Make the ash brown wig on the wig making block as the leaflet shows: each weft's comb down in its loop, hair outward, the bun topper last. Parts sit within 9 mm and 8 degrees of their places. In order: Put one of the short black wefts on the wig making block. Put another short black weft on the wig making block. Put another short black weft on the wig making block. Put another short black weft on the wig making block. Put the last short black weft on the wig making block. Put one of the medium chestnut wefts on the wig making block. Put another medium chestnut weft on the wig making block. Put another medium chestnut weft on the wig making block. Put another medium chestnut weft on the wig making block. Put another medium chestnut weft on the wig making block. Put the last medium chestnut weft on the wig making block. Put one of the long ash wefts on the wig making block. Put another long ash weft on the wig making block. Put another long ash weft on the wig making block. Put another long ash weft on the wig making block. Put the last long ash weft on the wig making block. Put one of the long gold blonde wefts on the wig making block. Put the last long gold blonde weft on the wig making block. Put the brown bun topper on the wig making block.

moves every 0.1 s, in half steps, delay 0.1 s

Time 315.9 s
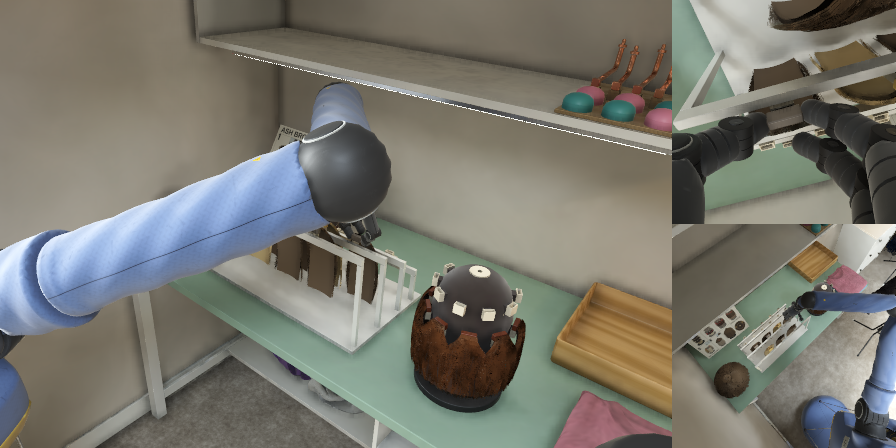C528 R523656525513596525444486582020t500477676i515523678m485517676e505563395

hold
Rm500499500
hold
R498488498
R498476498
R498460500
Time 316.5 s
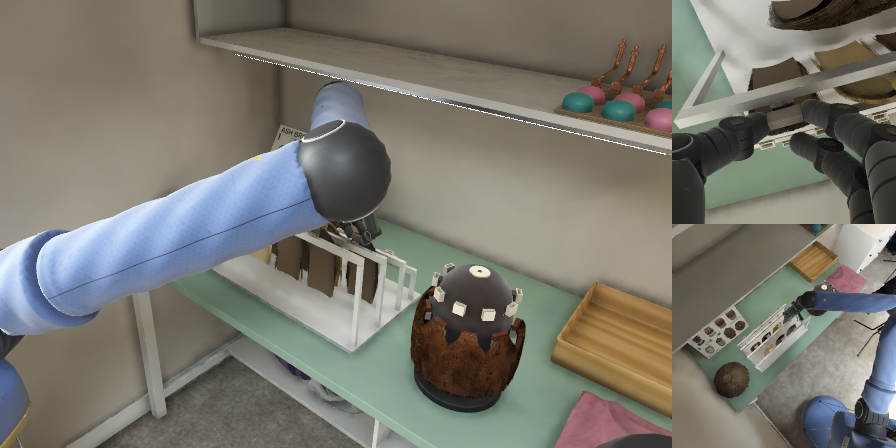C528 R523654525513596525444486582020t500477676i515523679m485516676e504562395

R500448496
R514440486500506502500e481464492
R532434472501512504500e470448480
R550428458505518507500e476464465
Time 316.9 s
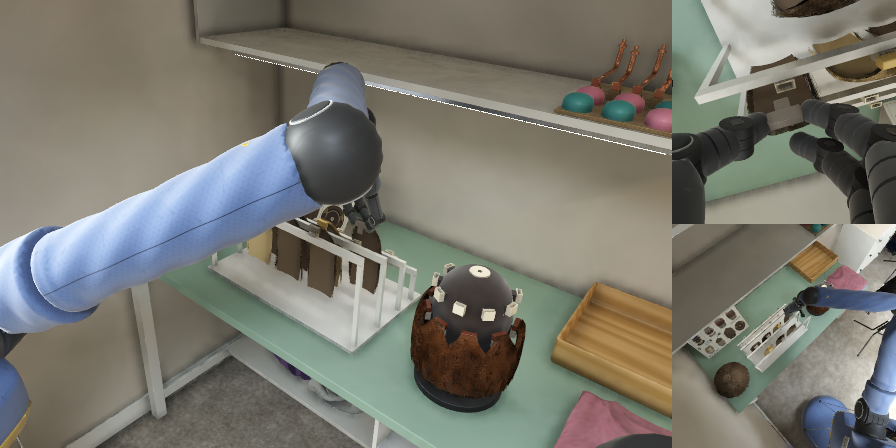C528 R527642522513596525448485584020t500477676i515523679m485516676e499553392

R561426445507524509500
R571424434507528511500e480480451
R576424427508530513500t500507498i500490497m500499500e472470452
R571424418508530515500e480484449
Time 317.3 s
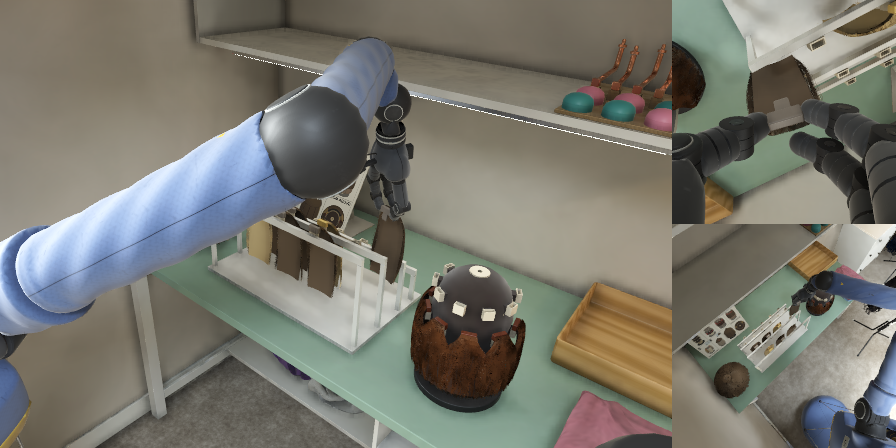C528 R542627509510595529467476591019t500477676i515523679m485516676e494548380

R563430411508530517500e474478450
R554440402507530521500e474478450
R541448392505528523500e472478452
R529464381503526527500e469480454
